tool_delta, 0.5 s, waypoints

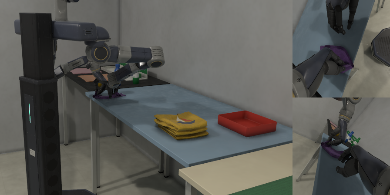R -216 516 2042, -6 91 42, -13 -42 90, 20, tips 15 29 124, 21 64 125, 4 65 125, -13 65 122, -28 67 109. L -312 530 2153, -31 95 5, -94 -31 16, 0, tips 14 -39 125, 22 -51 126, 4 -50 126, -12 -47 121, -27 -49 109. Base. Camera 564, 1 25 97, 100 -2 0

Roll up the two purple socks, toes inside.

R500500500500500500501t500500500i500500500m500500500r500500499l500500500 L500494504t504467485i498517493m501509495r500500500l500500500 B500500500
